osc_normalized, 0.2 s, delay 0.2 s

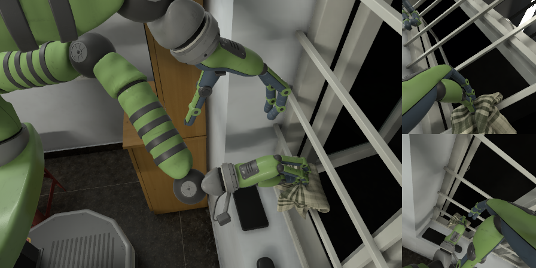R 695 -134 1280, 0 0 -100, 100 0 0, 118, tips 15 -28 141, 23 110 144, 6 110 144. L 866 -153 1063, 88 0 -47, -47 1 -88, 3, tips 11 -27 146, 23 -42 144, 7 -47 145. Camera 606 -461 1620, 8 65 -76, 99 -15 -3

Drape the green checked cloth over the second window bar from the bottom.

[0.000, 0.000, 0.000, 0.000, 0.000, 0.000, -1.00, 0.000, 0.000, 0.000, 0.000, 0.000, 0.000, 0.000, 0.000, 0.000, 0.006, 0.000, 0.000, 0.000, 0.000, 0.000, 1.00, 0.000, 0.000, 0.000, 0.000, 0.000, 0.000, 0.000, 0.000, 0.000]
